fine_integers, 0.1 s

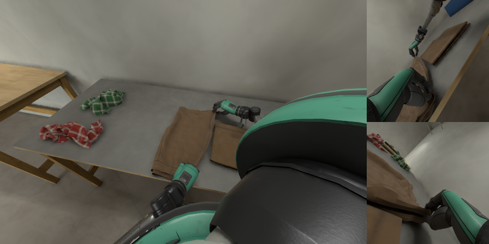R 436 -559 47, 60 10 -80, 74 31 59, 1, tips 13 41 123, 21 55 125, 3 58 125, -13 57 122, -29 60 110. L 209 -186 33, 21 -21 -95, -32 91 -27, 0, tips 10 -42 123, 20 -54 125, 3 -59 127, -13 -58 122, -30 -61 111. Base. Head -35 45. Camera 90 -47 574, 54 -41 -74, -57 -82 3
43563,-55876,4704,14925,21386,6105,74,1319,4111,12299,2101,5546,12525,327,5824,12526,-1288,5701,12227,-2895,6003,11020,20914,-18554,3342,-5219,28985,-3684,0,1047,-4224,12337,1981,-5368,12518,281,-5889,12691,-1303,-5780,12197,-2957,-6135,11057,0,0,0,-6104,7858

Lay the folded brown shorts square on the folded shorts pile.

43546,-55875,4694,14930,21390,6101,3072,1619,2211,12399,2101,7146,12525,427,6924,12526,-1188,6501,12127,-2813,6792,10949,20927,-18574,3416,-5212,28981,-3679,3147,1647,-2124,12337,2181,-7168,12418,481,-6989,12491,-1283,-6649,12191,-2788,-6893,10919,9,6,0,-6095,7857
